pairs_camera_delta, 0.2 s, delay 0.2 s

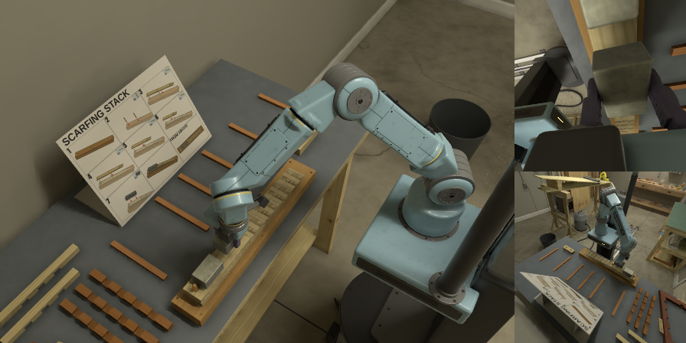R -54 172 1203, 1 64 77, -83 -43 36, 44. Base. Camera 1167, 0 -64 -77

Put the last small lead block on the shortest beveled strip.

position x=-2 y=+16 z=+14 rotation rx=+0.4 ry=-0.8 rz=-0.2 grip=-13 | base forward=+0 left=+0 turn_left=+0.0
